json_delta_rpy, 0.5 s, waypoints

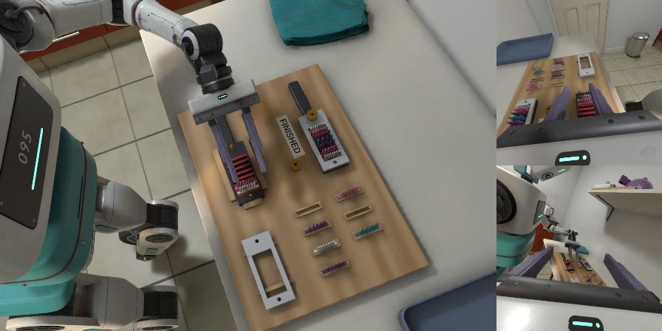R 290 -302 332, 26 96 -7, 93 -24 27, 128. L 440 48 104, 22 -80 -56, -96 -27 0, 47. Camera 486 -292 849, -6 43 -90, 99 -7 -10

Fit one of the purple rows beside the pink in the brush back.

{"right": {"position": {"x": 0.2, "y": -0.2, "z": -0.1}, "rotation": {"roll": 0.0, "pitch": 0.0, "yaw": -0.1}}, "left": {"position": {"x": 119.2, "y": -98.3, "z": -18.0}, "rotation": {"roll": -0.2, "pitch": -0.3, "yaw": 0.3}}}
